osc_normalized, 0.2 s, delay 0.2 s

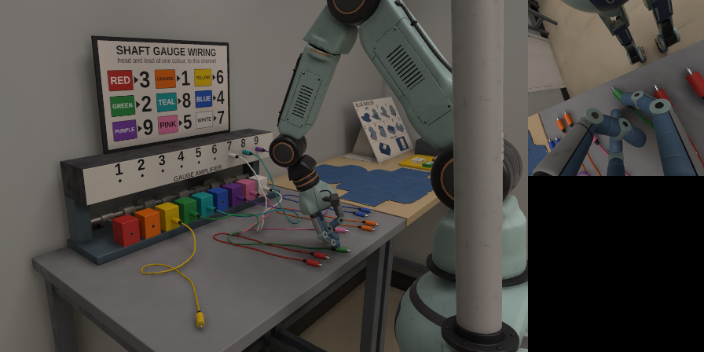R 264 -72 887, -42 -27 -87, 73 47 -50, 26, tips 0 28 103, 15 8 146, -16 9 146. Base. Camera -174 737 1295, 62 -74 -27, -77 -64 1

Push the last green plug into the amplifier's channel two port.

[0.030, 0.018, 0.006, 0.000, -0.003, -0.004, 0.64, 0.000, 0.000, 0.000, 0.000, 0.000, 0.000, 0.000, 0.000, 0.000, 0.000, 0.000, 0.000]
